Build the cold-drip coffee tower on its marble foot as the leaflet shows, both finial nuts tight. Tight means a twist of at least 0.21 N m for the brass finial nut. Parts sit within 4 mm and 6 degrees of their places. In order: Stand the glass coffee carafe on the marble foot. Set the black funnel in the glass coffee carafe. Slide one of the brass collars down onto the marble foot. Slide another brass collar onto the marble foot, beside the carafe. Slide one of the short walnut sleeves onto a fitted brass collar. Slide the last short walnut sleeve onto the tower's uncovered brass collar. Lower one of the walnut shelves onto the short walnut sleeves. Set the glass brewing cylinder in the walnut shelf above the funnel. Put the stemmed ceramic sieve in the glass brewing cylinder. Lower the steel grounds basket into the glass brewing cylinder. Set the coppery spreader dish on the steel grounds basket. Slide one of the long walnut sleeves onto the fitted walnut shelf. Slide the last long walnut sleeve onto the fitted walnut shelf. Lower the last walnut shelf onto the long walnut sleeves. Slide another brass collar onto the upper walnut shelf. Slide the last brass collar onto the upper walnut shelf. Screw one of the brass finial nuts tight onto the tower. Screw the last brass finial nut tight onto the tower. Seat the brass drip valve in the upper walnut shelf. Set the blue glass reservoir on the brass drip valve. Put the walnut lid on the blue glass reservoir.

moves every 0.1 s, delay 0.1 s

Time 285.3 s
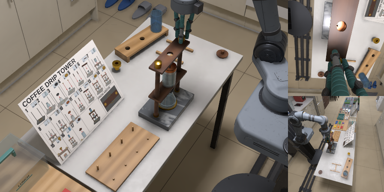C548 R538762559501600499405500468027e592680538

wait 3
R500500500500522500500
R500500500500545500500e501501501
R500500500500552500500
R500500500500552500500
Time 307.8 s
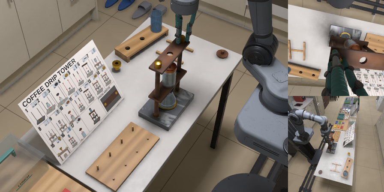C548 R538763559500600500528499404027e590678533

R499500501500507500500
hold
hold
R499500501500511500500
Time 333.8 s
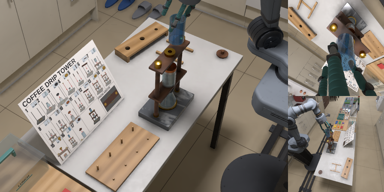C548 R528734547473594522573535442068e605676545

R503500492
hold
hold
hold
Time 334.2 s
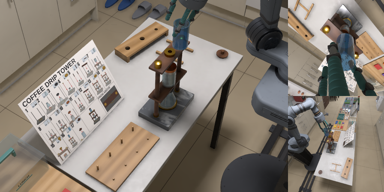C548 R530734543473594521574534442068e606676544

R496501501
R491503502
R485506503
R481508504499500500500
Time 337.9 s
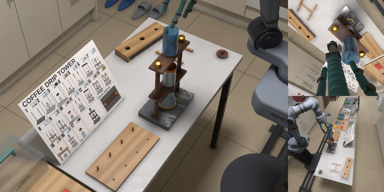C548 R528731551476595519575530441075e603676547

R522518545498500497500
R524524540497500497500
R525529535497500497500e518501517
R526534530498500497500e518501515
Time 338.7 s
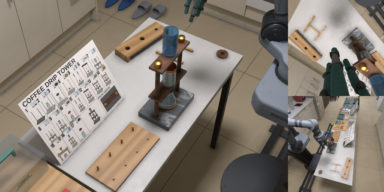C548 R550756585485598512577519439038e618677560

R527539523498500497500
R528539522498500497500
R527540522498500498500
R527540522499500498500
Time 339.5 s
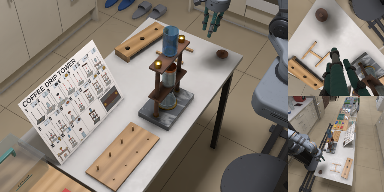C548 R574792604493600505578509439038e617680575

R527540522499500498500
R527539522499501498500
R527539522499501498500
R525537521499500498500
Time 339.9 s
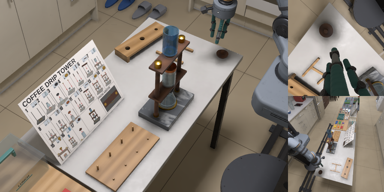C548 R586810614497600502578504438038e612687589

R522532519499500498500
R516522514
R509513508500500499500e504511510
R504506503
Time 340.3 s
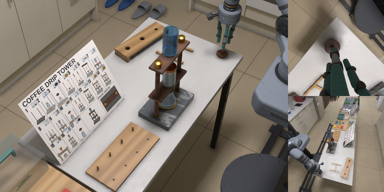C548 R595824622499600499578500438038e612696601

hold
R500500500
hold
R500500500
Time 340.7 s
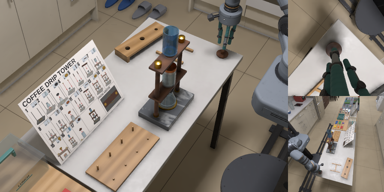C548 R597825623500600499578499438038e613698602

R500504501
R500509502
R500515502501500500500
R499519502
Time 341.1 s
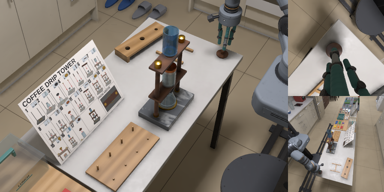C548 R597827623500600499578499438038e612700603

R499520501
R500518501
R500515501
R500511500
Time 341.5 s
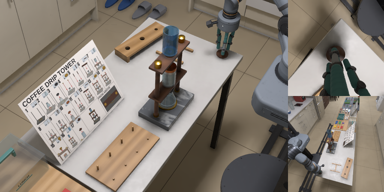C548 R596835624500600500578500438038e608706607

R500506500
hold
hold
R500499500500500500474
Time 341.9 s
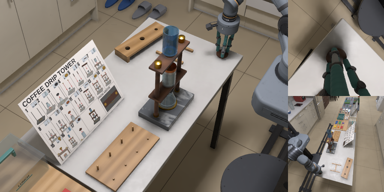C548 R596839624500600500578500438038e607708609

hold
hold
hold
hold
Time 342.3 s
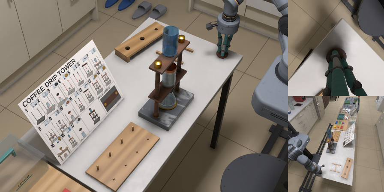C548 R596838624500600500578500438018e608708609

hold
R500499500
R500494500500500500495
R500489500
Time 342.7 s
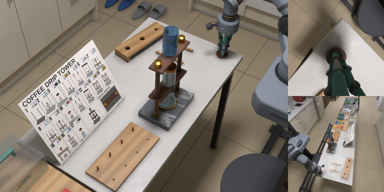C548 R596838624500600500578500438015e608708608

R500486499
R500487499
R500492500
hold
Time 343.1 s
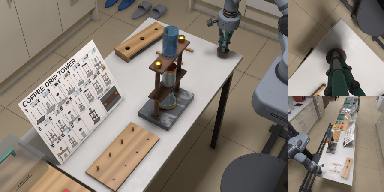C548 R596832624500600500578500438015e609704606

hold
hold
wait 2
R500497500
R500491500e501491500
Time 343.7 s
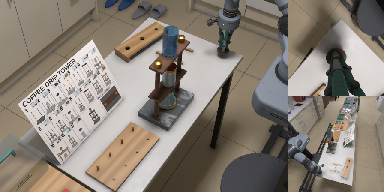C548 R596832624500600500578500438015e610703606

R500483500e501483500
R500477500e501477500
R501475500e501475500
R500477500e500477500
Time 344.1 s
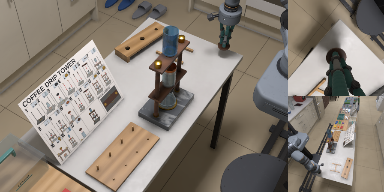C548 R596824624500600500578500438015e610697605

R500484500e499483502
R500492500e499491501
Re499497500
hold
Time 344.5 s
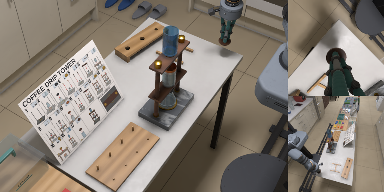C548 R596818624500600500578500438015e610689606

hold
hold
R498496497
R495490492500499500500
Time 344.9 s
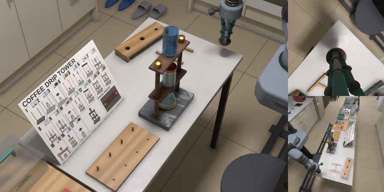C548 R596818624500600500578500438015e610689606

R491481483500498500500
R488473476500498500500
R485467471500498500500
R484464469499497500500
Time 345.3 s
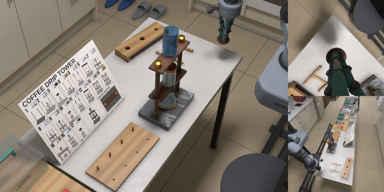C548 R592808616500600501580501440015e609682598

R483463468499497500500
R483463467499497499500
R483463467499497499500
R482463467
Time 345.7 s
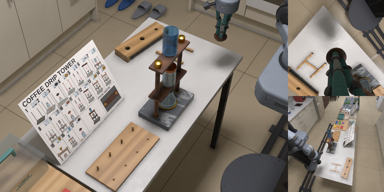C548 R585792602500600502583501444015e612671582

R482463467498498500500
R483462468498497500500
R483462468499497499500
R482463467499497499500
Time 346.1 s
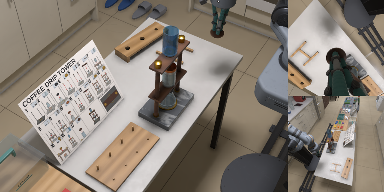C548 R577775588499600501585501447015e618664568

R482463467499497499500
R482463468499497500500
R480463468499497500500
R479463468499497499500
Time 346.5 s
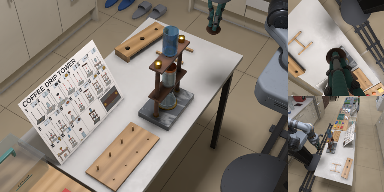C548 R570759574499600501587501450015e623662560

R475465469499497499500
R472467470499497499500
R469468471499497500500
R466469473500497500500
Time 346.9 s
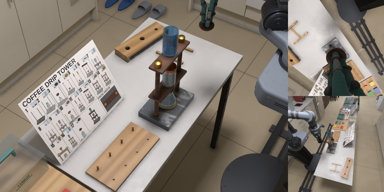C548 R559744561500600500589500454015e619662556

R463472475500497500500
R461474476500497500500
R462477479500497500500
R466480482500497500500
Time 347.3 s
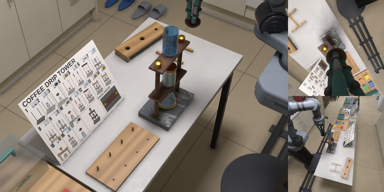C548 R543731550500600500591500458015e604663551

R476486487
R485492492
R493496497
hold
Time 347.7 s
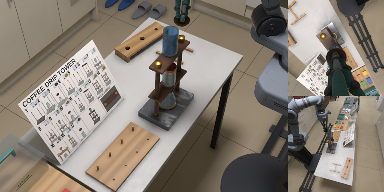C548 R534726545500600501592500460015e592665547

hold
hold
R496501498
R491503496
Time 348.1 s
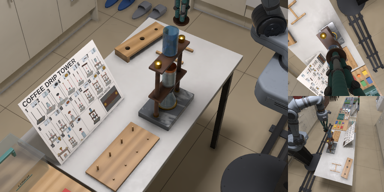C548 R534726545500600501592500460015e592665547

R485506494
R481507492
R484506493500499501500
R489505496
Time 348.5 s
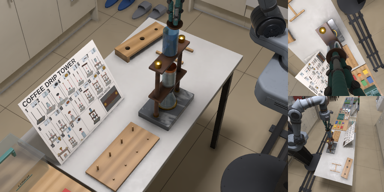C548 R527728542501600501592500460015e586667545

R495504498500500501500
R499505499
R500507500e501502505
R500507500
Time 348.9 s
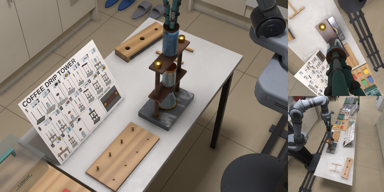C548 R525731541500600501592501461015e584668544

R500505501
R500504500
R500504499
R500504500
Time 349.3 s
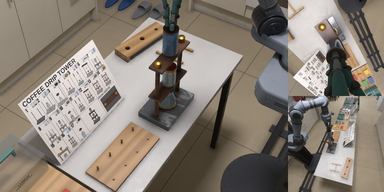C548 R525733541500600501592500461015e584668546

hold
hold
hold
R500500500500500500517
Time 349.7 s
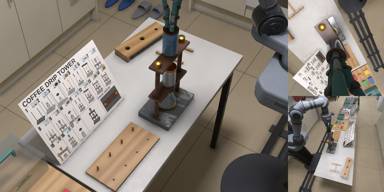C548 R525734541500600501592501461015e584668546

hold
hold
hold
hold
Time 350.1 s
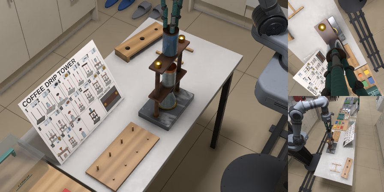C548 R525734541500600500592501461032e584668546

hold
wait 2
R500494500
R501488500
R504484502
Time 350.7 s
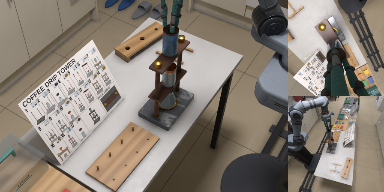C548 R525732541500600501592501461032e584668546

R509483506500500500540
R519487514500500500540
R529493522500500500540
R537495528500500499540
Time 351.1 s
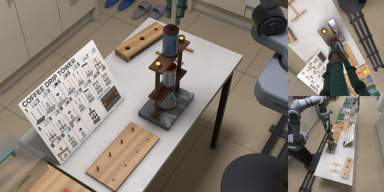C548 R531726545499600501592501461042e588667547

R540494530500500499540
R539495528500500499536
R534496524
R525497517
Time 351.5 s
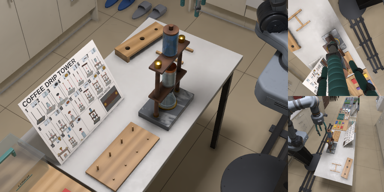C548 R548724558499600500592501461077e605663553

R515499511
R506500505
hold
hold
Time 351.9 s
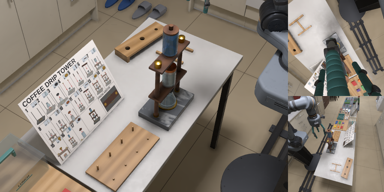C548 R554723562500600500592500461090e611662555

hold
hold
hold
hold
